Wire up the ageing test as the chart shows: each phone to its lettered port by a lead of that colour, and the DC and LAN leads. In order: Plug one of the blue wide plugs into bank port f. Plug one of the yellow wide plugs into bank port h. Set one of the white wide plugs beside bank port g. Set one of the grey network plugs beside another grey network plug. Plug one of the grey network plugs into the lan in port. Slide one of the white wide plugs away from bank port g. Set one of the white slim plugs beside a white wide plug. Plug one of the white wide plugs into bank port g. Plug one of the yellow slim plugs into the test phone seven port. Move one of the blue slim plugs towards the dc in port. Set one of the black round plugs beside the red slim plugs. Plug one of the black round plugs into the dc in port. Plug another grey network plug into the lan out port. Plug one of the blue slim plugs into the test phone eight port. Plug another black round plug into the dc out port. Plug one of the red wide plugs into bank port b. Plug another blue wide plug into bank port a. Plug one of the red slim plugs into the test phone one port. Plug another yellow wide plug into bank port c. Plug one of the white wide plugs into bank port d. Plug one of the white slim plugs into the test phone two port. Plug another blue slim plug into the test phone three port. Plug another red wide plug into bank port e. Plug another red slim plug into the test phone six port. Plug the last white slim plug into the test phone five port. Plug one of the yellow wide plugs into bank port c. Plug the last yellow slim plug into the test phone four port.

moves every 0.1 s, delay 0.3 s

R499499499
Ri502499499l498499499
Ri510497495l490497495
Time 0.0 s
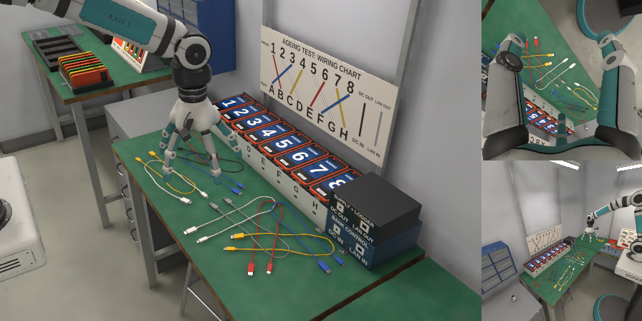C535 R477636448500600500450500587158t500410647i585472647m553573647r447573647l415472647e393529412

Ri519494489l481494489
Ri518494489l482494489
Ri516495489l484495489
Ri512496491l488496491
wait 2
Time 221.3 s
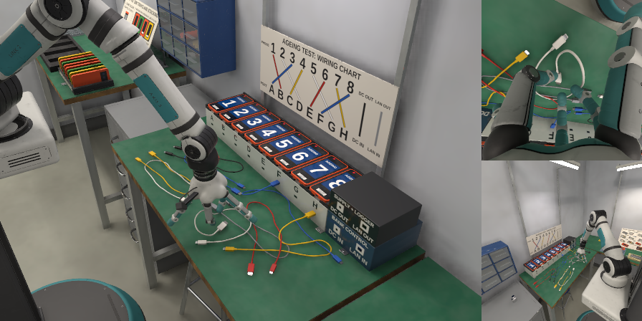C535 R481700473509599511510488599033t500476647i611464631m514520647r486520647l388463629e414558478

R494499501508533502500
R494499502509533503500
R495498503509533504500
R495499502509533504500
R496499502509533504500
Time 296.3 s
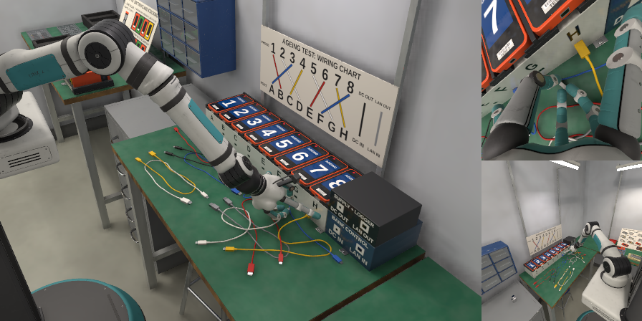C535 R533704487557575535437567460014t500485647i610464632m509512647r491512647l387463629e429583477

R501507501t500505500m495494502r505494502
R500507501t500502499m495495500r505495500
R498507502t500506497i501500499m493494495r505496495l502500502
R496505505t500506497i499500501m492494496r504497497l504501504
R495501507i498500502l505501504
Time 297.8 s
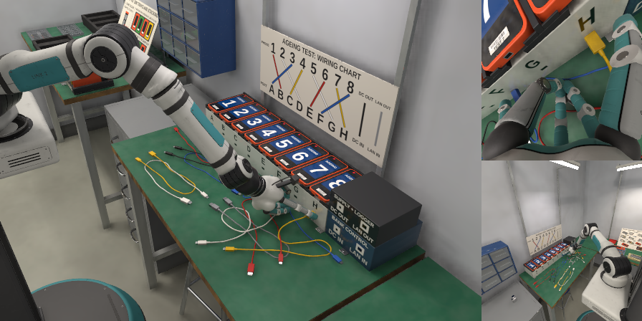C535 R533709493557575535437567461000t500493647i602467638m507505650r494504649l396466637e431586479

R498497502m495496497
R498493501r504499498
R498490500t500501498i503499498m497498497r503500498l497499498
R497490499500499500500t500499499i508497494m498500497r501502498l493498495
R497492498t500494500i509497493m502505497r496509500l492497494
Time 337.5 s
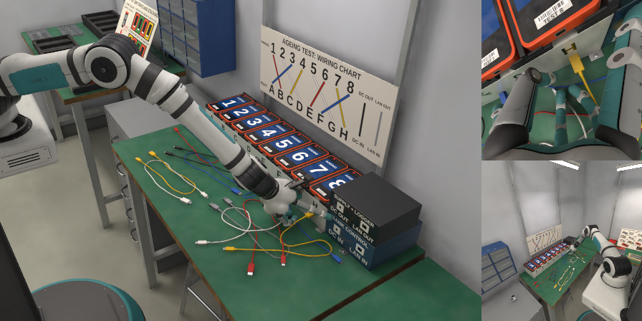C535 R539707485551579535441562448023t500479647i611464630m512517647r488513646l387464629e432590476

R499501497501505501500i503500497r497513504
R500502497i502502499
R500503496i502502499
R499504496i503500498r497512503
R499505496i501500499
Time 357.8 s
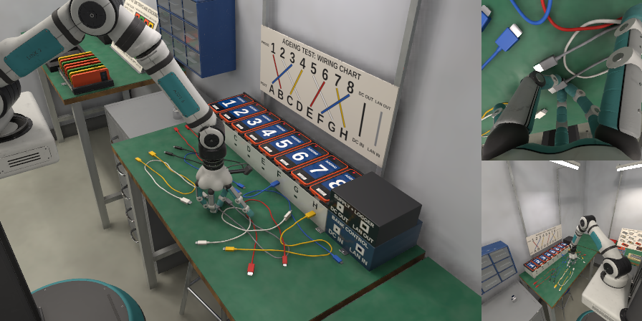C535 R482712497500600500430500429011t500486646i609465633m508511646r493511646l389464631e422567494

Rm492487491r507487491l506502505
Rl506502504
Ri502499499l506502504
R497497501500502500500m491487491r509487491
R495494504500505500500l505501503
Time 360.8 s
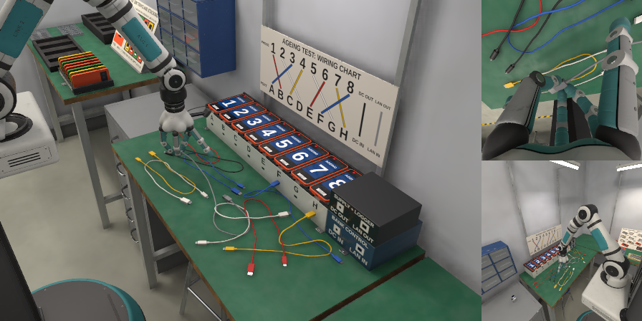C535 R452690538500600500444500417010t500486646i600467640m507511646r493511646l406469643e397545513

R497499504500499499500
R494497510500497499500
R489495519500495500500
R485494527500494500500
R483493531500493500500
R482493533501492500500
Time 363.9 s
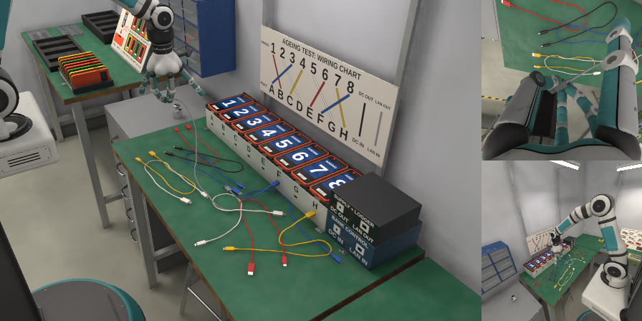C535 R445649554500600500488500401010t500486646i600467640m507511646r493511646l406469643e373531507

R517468474499493500500
R517468474499493500500
R517469475500494500500
R516470476500494500500
R512477482500495500500
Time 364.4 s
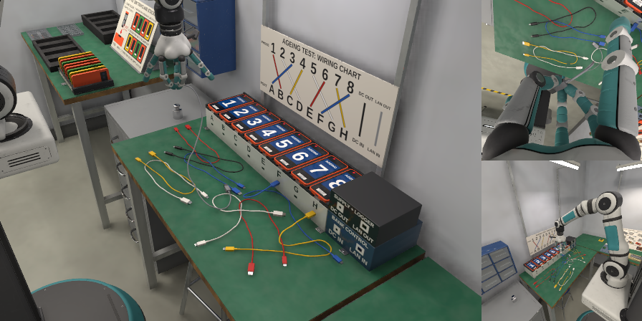C535 R455632541500600500501500400010t500486646i600467640m507511646r493511646l406469643e370530501

R508485488499497500500
R503493494
hold
hold
hold
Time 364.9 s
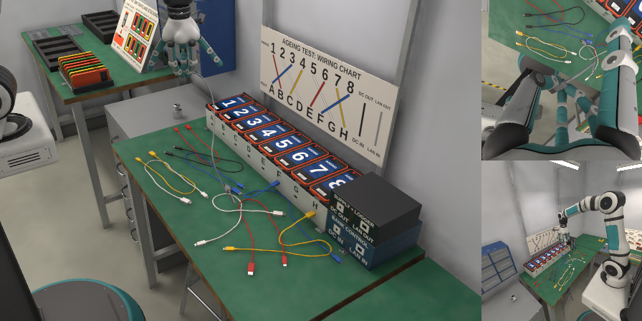C535 R463619531500600500511500401010t500486646i600467640m507511646r493511646l406469643e370529498

hold
hold
hold
hold
hold
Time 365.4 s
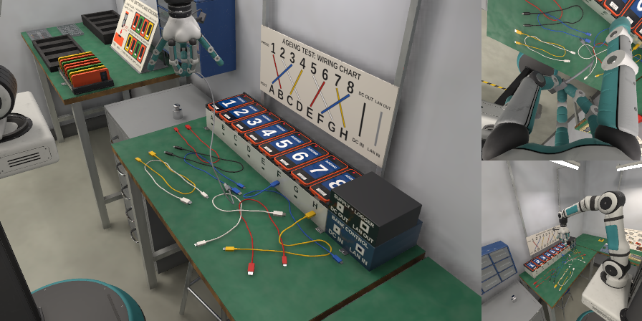C535 R463618530500600499511500401010t500486646i600467640m507511646r493511646l406469643e370529498

hold
hold
hold
hold
hold
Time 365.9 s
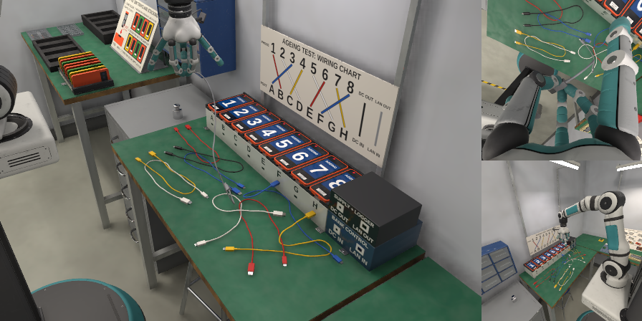C535 R463618530500600499511499401010t500486646i600467640m507511646r493511646l406469643e370529498

hold
hold
hold
hold
R501493495501498498500
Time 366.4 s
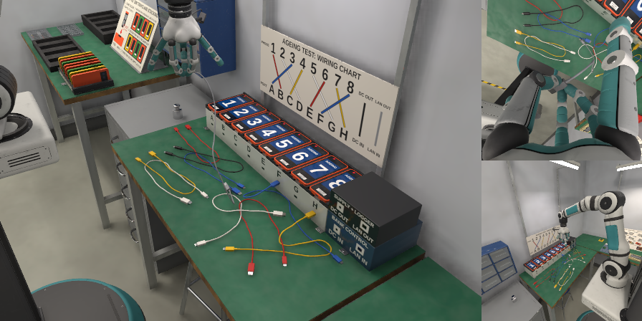C535 R463618530500600499511500401010t500486646i600467640m507511646r493511646l406469643e370529498

R503486491501497497500
R504476485501495496500
R507468480501492494500
R508462476501491492500
R508460476501491491500
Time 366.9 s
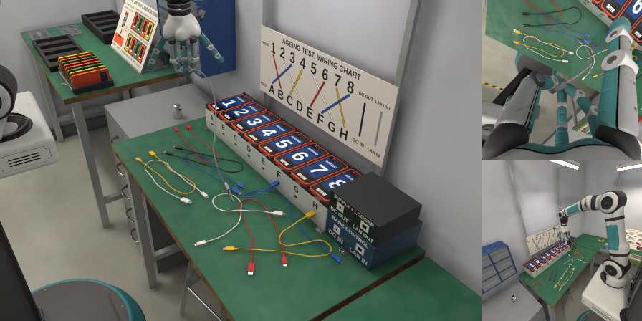C535 R464616529502600500514500401010t500486646i600467640m507511646r493511646l406469643e368529497

R508460476501491490500
R508460477500491489500
R507459481500491488500
R506459485500492488500
R505459488499494489500
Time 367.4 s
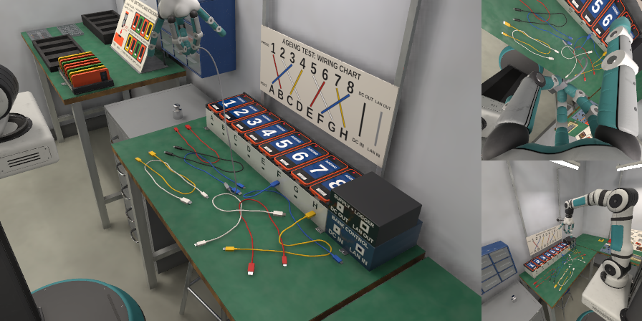C535 R469596517516599504529499404010t500486646i600467640m507511646r493511646l406469643e359527493

R504458491499495489500
R503458493499495490500
R503459494499495491500
R504460494499495492500
R504463494498495493500
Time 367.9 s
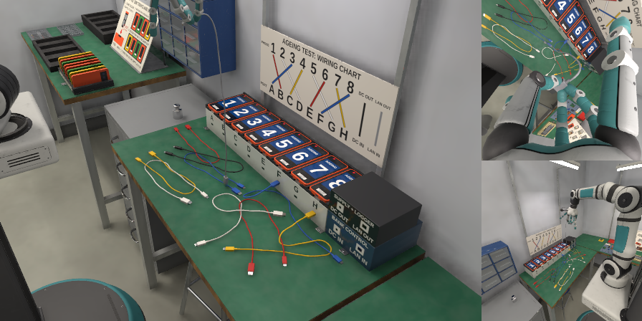C535 R472574510536593507541491409010t500486646i600467640m507511646r493511646l406469643e350526491

R503472495498496495500
R501483497499498496500
R501492498
hold
R500499499
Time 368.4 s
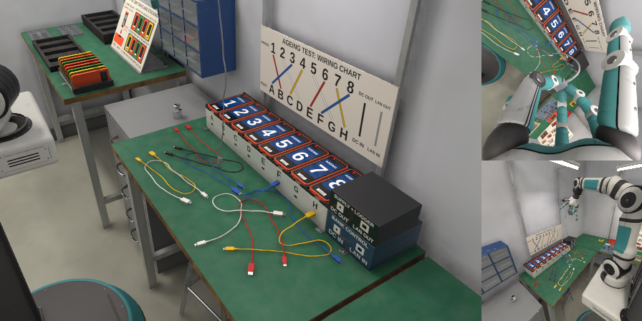C535 R475554507548587508547482414010t500486646i600467640m507511646r493511646l406469643e347526491

hold
hold
hold
hold
hold
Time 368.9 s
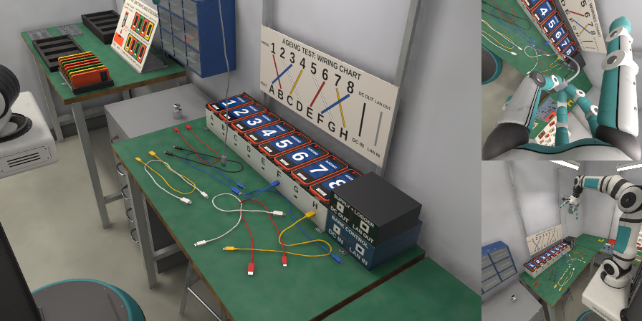C535 R475552507549587508547481414010t500486646i600467640m507511646r493511646l406469643e347526490

hold
hold
hold
hold
hold
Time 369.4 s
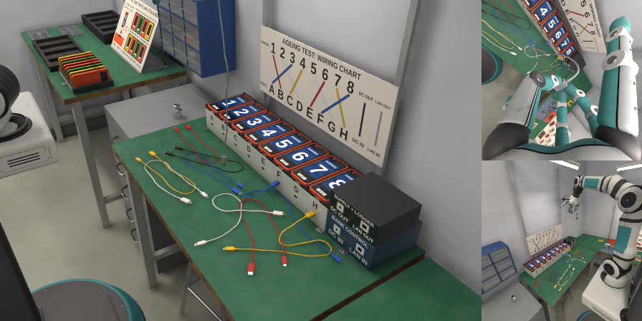C535 R475552507549587508547481414010t500486646i600467640m507511646r493511646l406469643e347526491

hold
B500497500
B500490500
B501479500
B502468500
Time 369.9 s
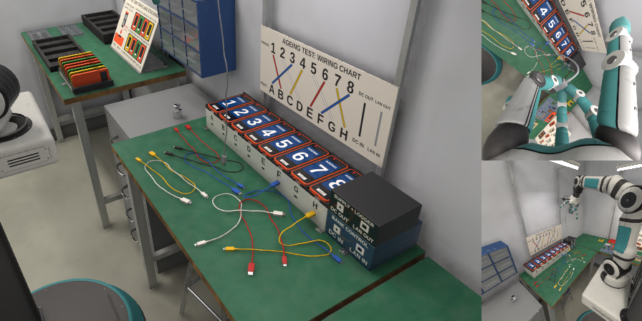C535 R475552507549587508547481414010t500486646i600467640m507511646r493511646l406469643e347526491

B502458500
B502450500
B502444500
B503439500
B503435500
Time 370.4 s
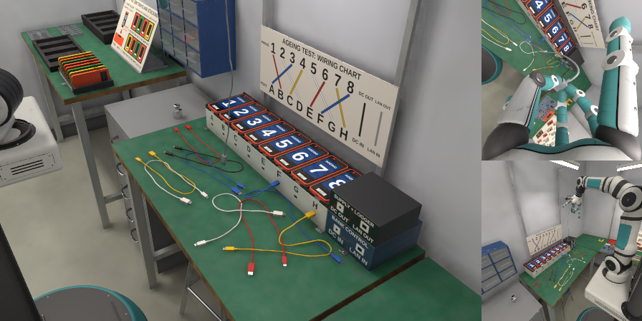C535 R482552496550587508547481414010t500486646i600467640m507511646r493511646l406469643e354526480

B503433500
B503433500
B503434500
B503437500
B502442500
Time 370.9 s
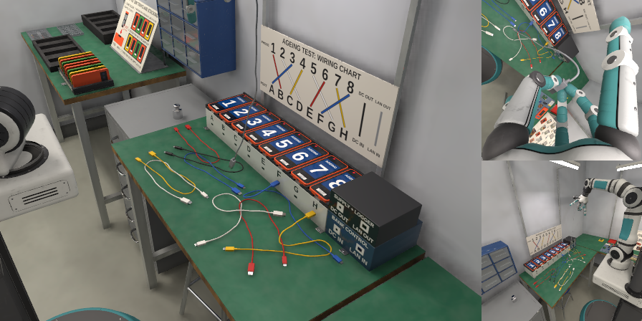C535 R501552469549587508547481414010t500486646i600467640m507511646r493511646l406469643e373526452

B502449500
B502456500
B502465500
B501475500
B500486500
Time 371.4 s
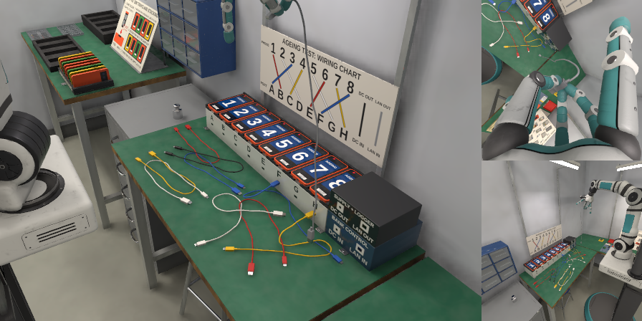C535 R519552441549587508547481414010t500486646i600467640m507511646r493511646l406469643e391526425

hold
hold
hold
hold
hold
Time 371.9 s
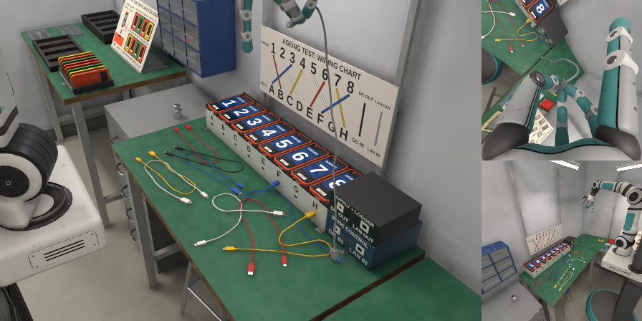C535 R525552431549587508547481414010t500486646i600467640m507511646r493511646l406469643e397526415

hold
hold
hold
hold
hold
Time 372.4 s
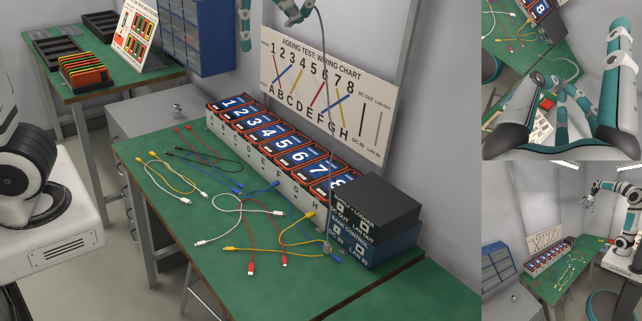C535 R525552432549587508547481414010t500486646i600467640m507511646r493511646l406469643e397526415

hold
hold
hold
hold
hold
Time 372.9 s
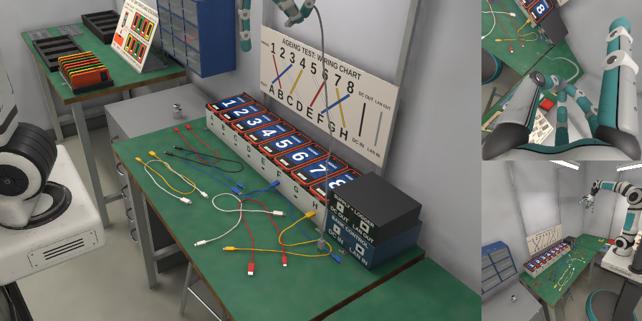C535 R525552432549587508547481414010t500486646i600467640m507511646r493511646l406469643e397526415

hold
R503503499
R507507500500500501500
R513514500499499503500
R518519501499499504500
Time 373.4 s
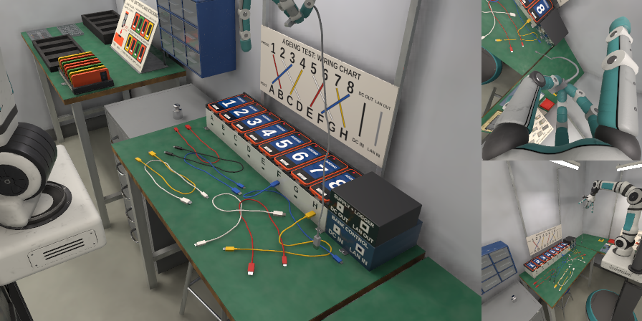C535 R525552432549587508547481414010t500486646i600467640m507511646r493511646l406469643e397526415

R521522501499499504500
R521523501499499503500
R519523501499499503500
R516522500499498504500
R511520499499498503500
